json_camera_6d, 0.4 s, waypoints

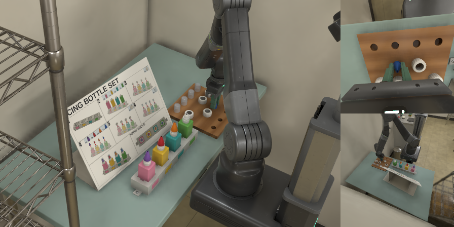R 181 -39 1911, -6 75 65, -53 53 -66, 20. Base. Camera 1242, 6 -75 -65
{"arm": {"position": [0.181, -0.039, 1.911], "rotation": [0.848, 0.386, -0.364, -0.527, 0.532, -0.663], "gripper": 0.020}, "base": [0.000, 0.000, 0.000]}

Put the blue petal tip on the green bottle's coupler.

{"arm": {"position": [0.180, -0.047, 1.902], "rotation": [0.848, 0.382, -0.368, -0.527, 0.532, -0.663], "gripper": 0.000}, "base": [0.000, 0.000, 0.000]}
